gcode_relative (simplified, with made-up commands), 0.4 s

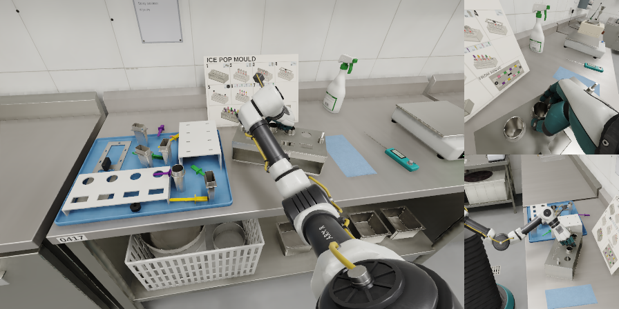R 528 -624 1013, 45 -11 -89, -28 -96 -2, 27, tips 15 18 124, 15 76 126, 6 43 74, -10 41 65, -22 40 57. Base. Head -38 39. Camera 74 -59 1468, 59 -48 -65, -62 -78 2

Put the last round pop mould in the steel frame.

G91 G1 X0.4 Y2.1 Z19.5 A0.1 B0.1 C0.5 S29.7
M100 (thumb) 0.2 -3.1 0.0
M100 (index) 0.1 3.6 -0.1
M100 (little) -0.3 0.1 1.7
